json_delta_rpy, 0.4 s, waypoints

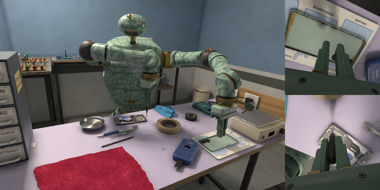R 514 68 98, 1 -1 -100, 91 -42 1, 11. L 711 348 54, 12 2 -99, 53 -85 4, 12. Base. Camera 1282 -34 419, -94 9 -34, 8 100 5

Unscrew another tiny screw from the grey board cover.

{"right": {"position": {"x": -0.1, "y": 1.5, "z": -7.3}, "rotation": {"roll": 0.0, "pitch": 0.0, "yaw": 0.1}, "grip": 0.00}, "left": {"position": {"x": 0.0, "y": 0.1, "z": -0.1}}, "base": {"forward": 0.0, "left": -0.1, "turn_left": 0.0}}
